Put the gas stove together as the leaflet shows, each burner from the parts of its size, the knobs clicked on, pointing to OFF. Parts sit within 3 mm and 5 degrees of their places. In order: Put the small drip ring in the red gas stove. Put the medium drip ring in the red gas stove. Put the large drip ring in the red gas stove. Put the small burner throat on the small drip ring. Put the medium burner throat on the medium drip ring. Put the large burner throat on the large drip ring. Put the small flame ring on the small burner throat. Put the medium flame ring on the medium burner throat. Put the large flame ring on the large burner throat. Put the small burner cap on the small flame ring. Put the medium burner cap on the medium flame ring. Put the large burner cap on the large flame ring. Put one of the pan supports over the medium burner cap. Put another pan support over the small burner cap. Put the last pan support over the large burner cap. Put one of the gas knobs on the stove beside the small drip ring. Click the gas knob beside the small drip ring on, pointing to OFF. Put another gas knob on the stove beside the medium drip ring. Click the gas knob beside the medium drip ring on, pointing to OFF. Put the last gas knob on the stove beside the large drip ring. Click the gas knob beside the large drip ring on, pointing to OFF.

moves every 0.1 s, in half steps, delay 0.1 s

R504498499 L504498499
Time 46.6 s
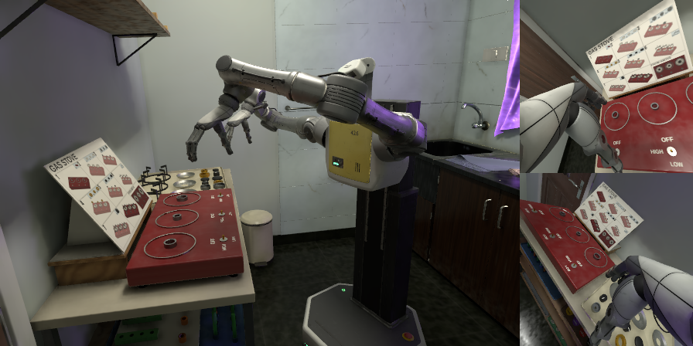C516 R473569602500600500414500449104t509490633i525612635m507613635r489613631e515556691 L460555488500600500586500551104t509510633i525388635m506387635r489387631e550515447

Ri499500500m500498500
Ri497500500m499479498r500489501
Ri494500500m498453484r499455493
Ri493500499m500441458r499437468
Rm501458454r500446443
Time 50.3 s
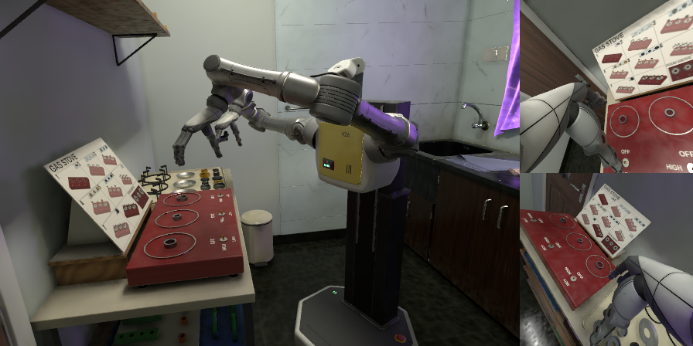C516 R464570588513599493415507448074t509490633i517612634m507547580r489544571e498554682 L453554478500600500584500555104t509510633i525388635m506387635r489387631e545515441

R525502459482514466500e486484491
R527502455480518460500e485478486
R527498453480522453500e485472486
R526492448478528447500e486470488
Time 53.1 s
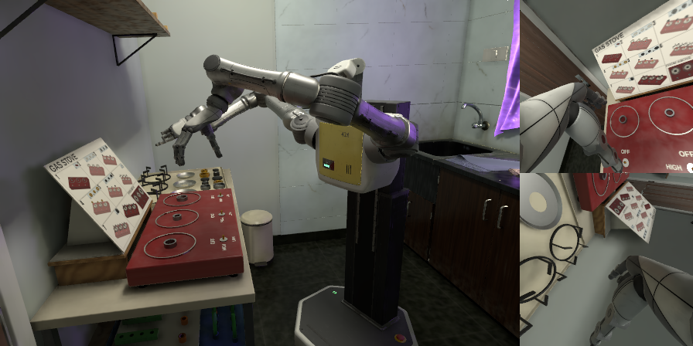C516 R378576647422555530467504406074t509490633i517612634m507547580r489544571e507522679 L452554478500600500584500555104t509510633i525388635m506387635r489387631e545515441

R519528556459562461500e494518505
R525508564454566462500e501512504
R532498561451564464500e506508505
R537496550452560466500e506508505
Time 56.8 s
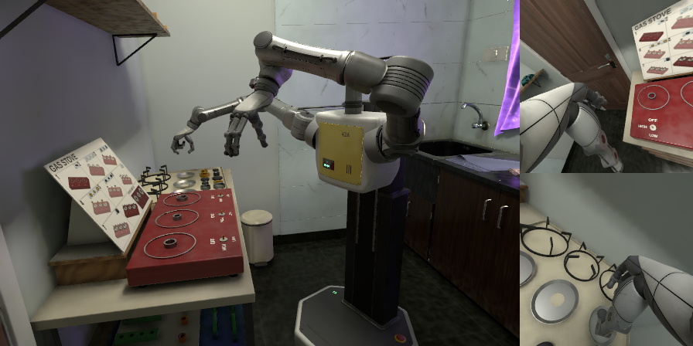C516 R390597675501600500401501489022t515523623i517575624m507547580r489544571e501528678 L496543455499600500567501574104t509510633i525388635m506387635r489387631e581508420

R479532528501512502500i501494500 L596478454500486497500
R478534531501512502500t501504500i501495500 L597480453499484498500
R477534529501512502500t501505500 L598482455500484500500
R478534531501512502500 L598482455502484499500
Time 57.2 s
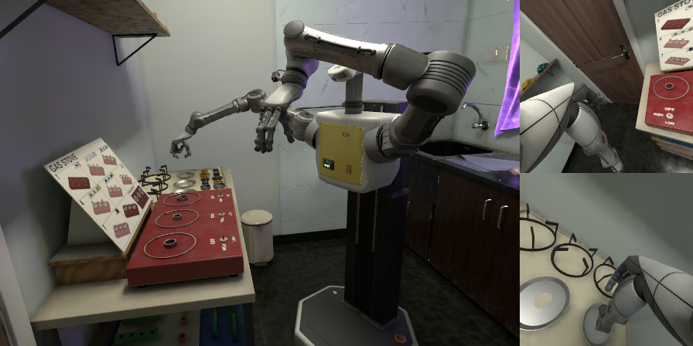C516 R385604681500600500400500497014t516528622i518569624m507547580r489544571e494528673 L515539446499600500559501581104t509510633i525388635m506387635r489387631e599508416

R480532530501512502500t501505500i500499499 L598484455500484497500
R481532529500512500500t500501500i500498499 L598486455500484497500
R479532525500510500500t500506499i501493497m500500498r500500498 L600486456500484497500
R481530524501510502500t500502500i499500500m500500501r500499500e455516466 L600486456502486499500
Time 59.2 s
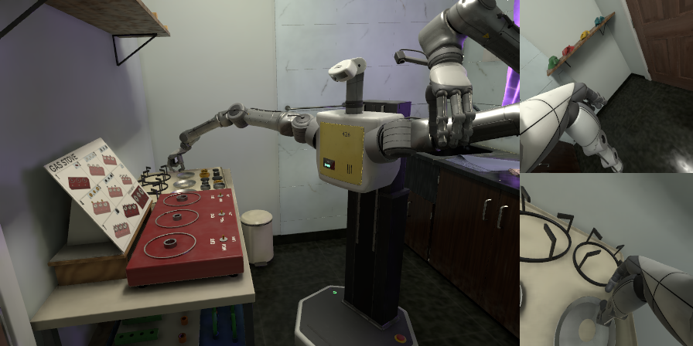C516 R374625695500600500401500514008t517534622i518568623m507547580r489543571e473545658 L592533414499600500521500598104t509510633i525388635m506387635r489387631e673525432

hold
hold
L506500498
R503494500 L506500498
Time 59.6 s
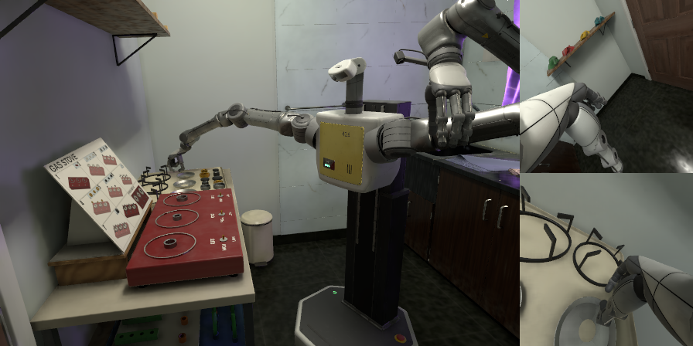C516 R374625695500600500401500514008t517534622i518568623m507547580r489543571e473545658 L592533414500600500521500598104t509510633i525388635m506387635r489387631e673525432

L506498498
hold
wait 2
R502500499
R503504500
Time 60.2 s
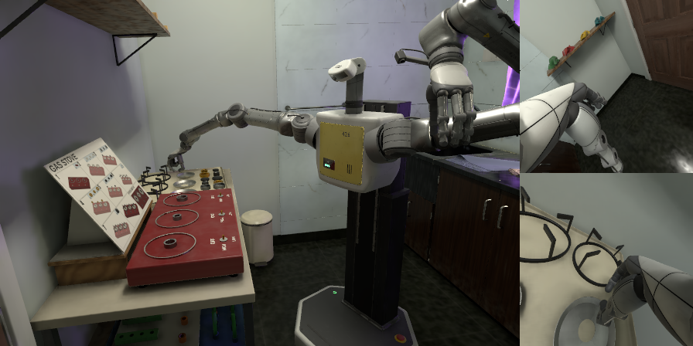C516 R374625695500600500401500514008t517534622i518568623m507547580r489543571e473545658 L592533414500600500521500598104t509510633i525388635m506387635r489387631e673525432

R503508500
R502508503
R502510503
R504510502
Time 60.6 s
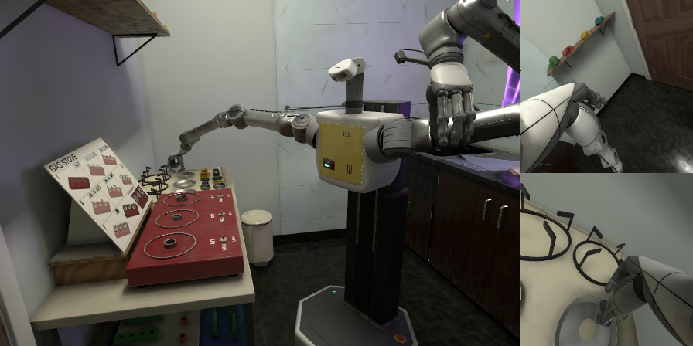C516 R374627696500600500401500514008t517534622i518568623m507547580r489543571e472547657 L592533414500600500521500598104t509510633i525388635m506387635r489387631e673525432

R503510500
R503508500
R504508499
R504508499
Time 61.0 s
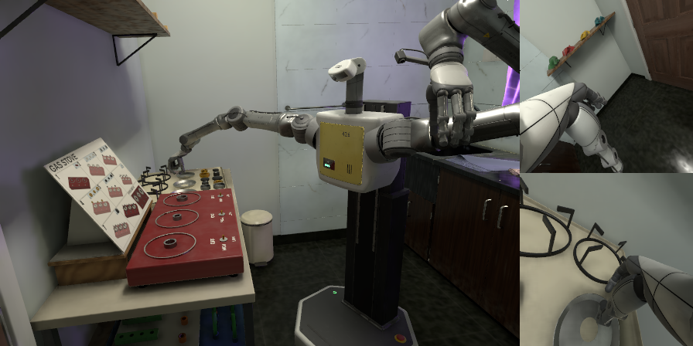C516 R374630696500600500401500514008t517534622i518568623m507547580r489543571e472549657 L592533414500600500521500598104t509510633i525388635m506387635r489387631e673525432

R502506499
R502506499
R502506499
R503504500
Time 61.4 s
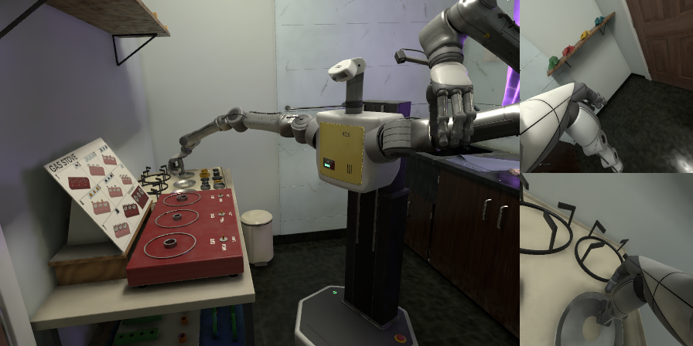C516 R374632696500600500401500514008t517534622i518568623m507547580r489543571e471550657 L592533414500600500521500598104t509510633i525388635m506387635r489387631e673525432

R503504500e504508502
R503504500e504510505
R502506499e501510502
R502508499e500508500
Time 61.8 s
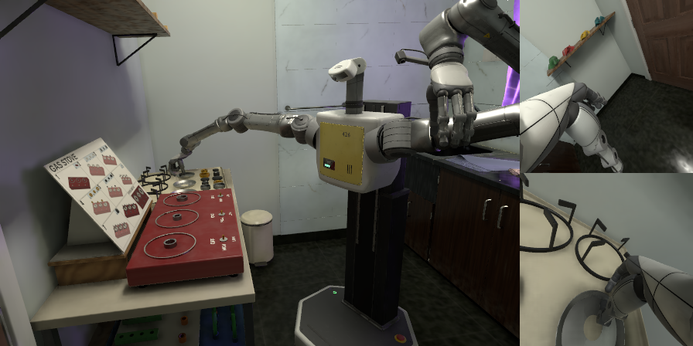C516 R374632696500600500401500514007t517534622i518568623m507547580r489543571e472551658 L592533414499600500521500598104t509510633i525388635m506387635r489387631e673525432

R502498499t500499501e499498498
hold
Rt500498501
hold
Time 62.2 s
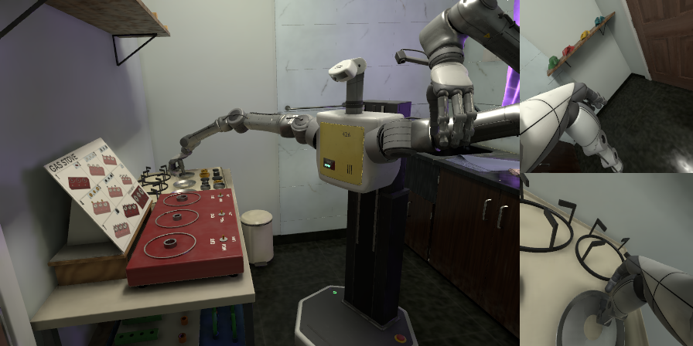C516 R374632696500600500401500514007t517534622i518568623m507547580r489543571e472551658 L592533414500600500521500598104t509510633i525388635m506387635r489387631e673525432

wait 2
R502500499t500502500i500498500
Rt501504500i501496500
hold
Rt501504500i501495500
Rt501504500i500496500
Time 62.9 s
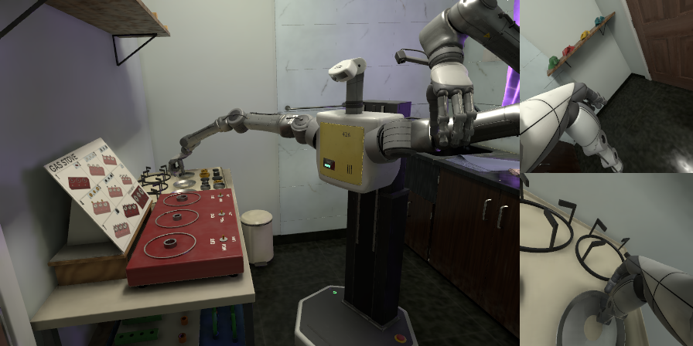C516 R374632696500600500401500514003t518537622i519565623m507547580r489543571e472551658 L592533414500600500521500598104t509510633i525388635m506387635r489387631e673525432

Rt501503501i500496501
Rt500500501i500495500
Rt499497501i500495500
Rt500499500i500499499
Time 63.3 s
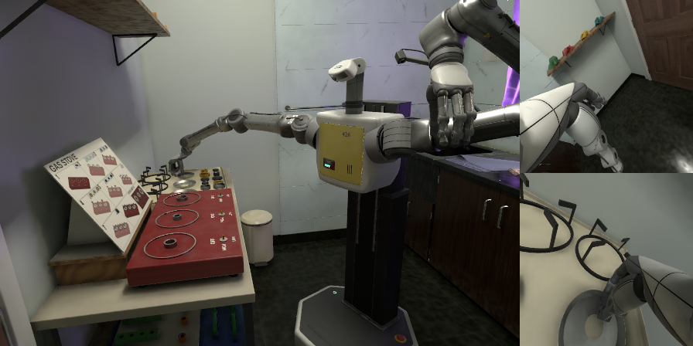C516 R374632696500600500401500514000t518540622i519560624m507547580r489543571e472551658 L592533414500600500521500598104t509510633i525388635m506387635r489387631e673525432

Rt500505498i501495497m500500499r500500499
Rt501511497i502491495m500500497r500500497
Rt502515495i503486492
Rt501514495m500500497r500500497
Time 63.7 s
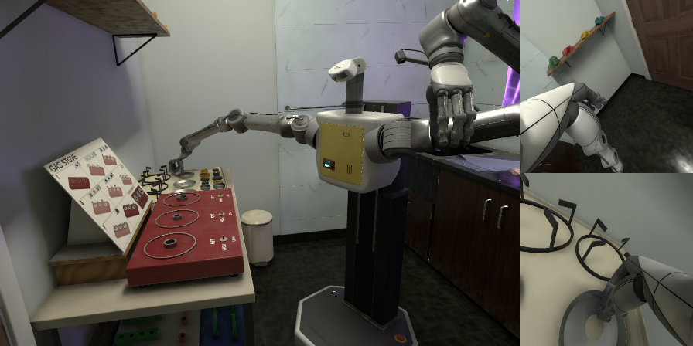C516 R374632696500600500401500514000t518541621i520559623m507547578r489543569e472551658 L592533414500600500521500598104t509510633i525388635m506387635r489387631e673525432

Rt501513495m500500497r500500497
Rt501513495m500500497r500500497
Rt501513495m500500497r500500497
Rt501513495m500500497r500501497
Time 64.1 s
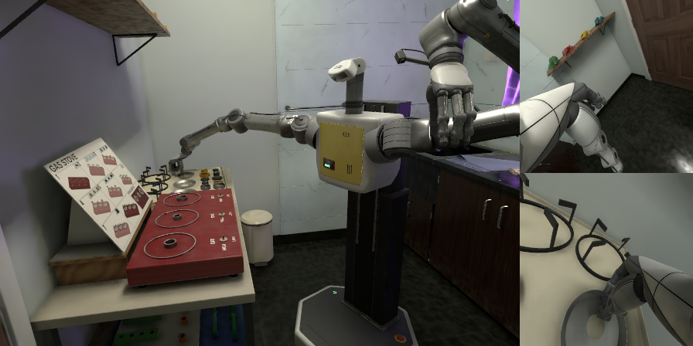C516 R374632696500600500401500514000t518541621i519559623m507547574r489544566e472551657 L592533414500600500521500598104t509510633i525388635m506387635r489387631e673525432

R503490500t502519492i504481488m500500497r500501497
R503470500t504530484i507472478m500500497
R503444498t504532483i507470476m500500497r500501498
R504420492t504532482m500501497r500501498
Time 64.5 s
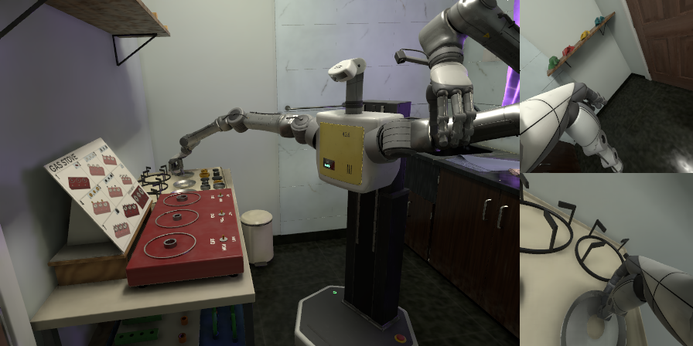C516 R374627696501600500401501514000t518543621i520557622m507547570r489545562e473547659 L592533414500600500521500598104t509510633i525388635m506387635r489387631e673525432

R507414475t504531482
R515428442501496502500t504531481i507473478r500501499
R524448411501492502500t504531481r500501499
R529464391498486501500t504531481
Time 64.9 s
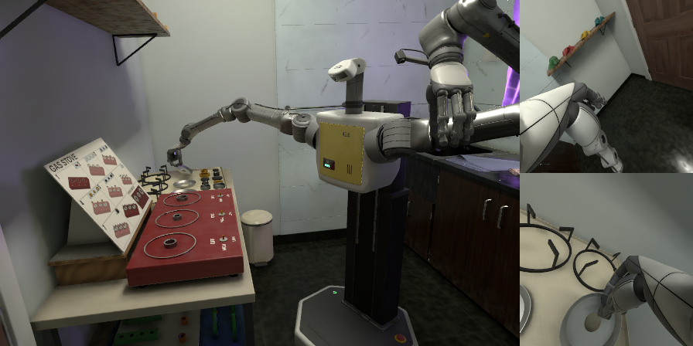C516 R375614688500600501401500513000t519543622i520556622m507548568r489546561e482533665 L592533414500600500521500598104t509510633i525388635m506387635r489387631e673525432

R530472389498482501500t504531481
R530476389497480500500t504531481
R528480390499478498500t504531481
R528480390499478498500t504531481i507473479
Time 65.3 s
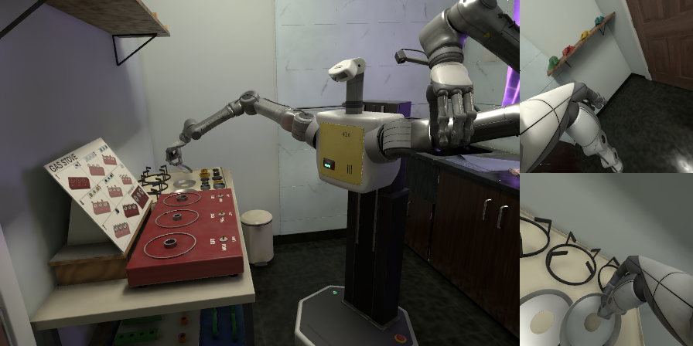C516 R381609665500600500400500501000t519543622i520556622m507548568r489546560e490529671 L592533414500600500521500598104t509510633i525388635m506387635r489387631e673525432

R528482390499478498500t504531481
R530482389497478500500t504531481
R529484387499478498500t504531481
R527484388500478500500t504531480
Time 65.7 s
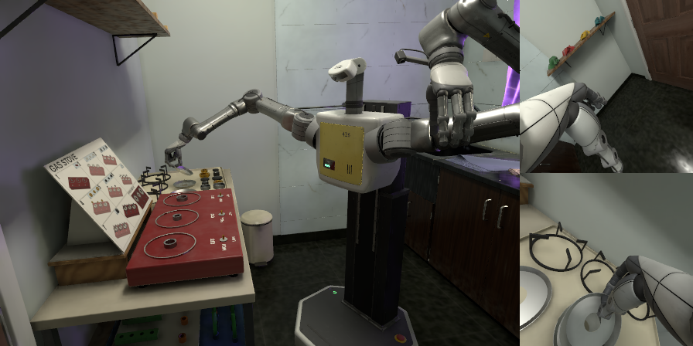C516 R386606643500600500401500485000t519543622i520556622m507548568r489546560e492528672 L592533414500600500521500598104t509510633i525388635m506387635r489387631e673525432

R527484388500476500500t504531480
R528486390499476498500t504531480
R528484390499478498500t504531480e477492479
R528484390499478498500t504531480e475490476
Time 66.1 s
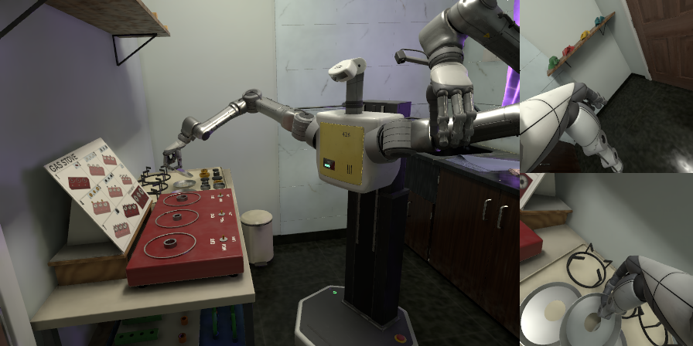C516 R392603620500600501405500469000t519543622i520556622m507548568r489546560e489527669 L592533414500600500521500598104t509510633i525388635m506387635r489387631e673525432

R528482390497478500500t504531480e473490473
R527484391500478500500t504531480
R527484391500478500500t504531480
R528486390499478498500t504531480
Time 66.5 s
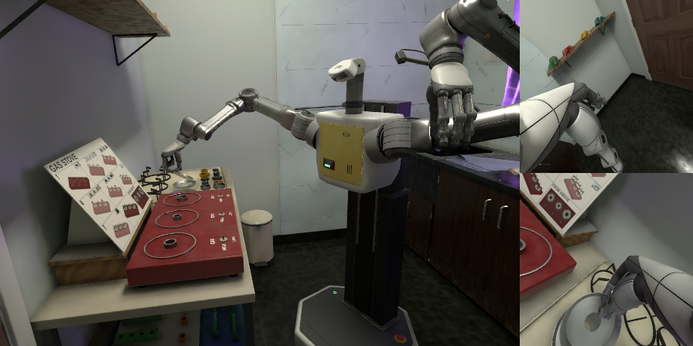C516 R397600597500600501411500455000t519543622i520556622m507548568r489546560e484526664 L592533414500600500521500598104t509510633i525388635m506387635r489387631e673525432

R528484390497478500500t504531480
R528484390500478500500t504531480
R528484390500478500500t504531479e461486447
R528484390499478498500t504531480e460484442
